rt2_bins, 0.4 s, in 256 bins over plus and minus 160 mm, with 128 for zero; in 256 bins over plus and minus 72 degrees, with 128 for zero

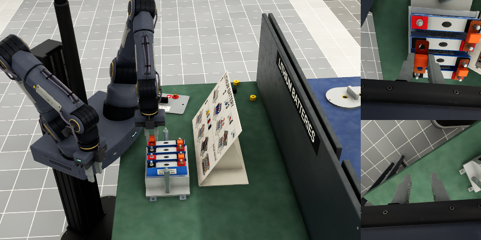R 305 -341 1095, 0 0 -100, -4 100 0, 33. L 325 -27 1025, 0 1 -100, 87 49 0, 21. Base. Camera 1061 -1100 2071, -40 70 -60, 88 47 -3

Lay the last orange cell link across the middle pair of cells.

0 128 128 128 128 128 128 178 129 119 115 127 128 130 255 128 128 128
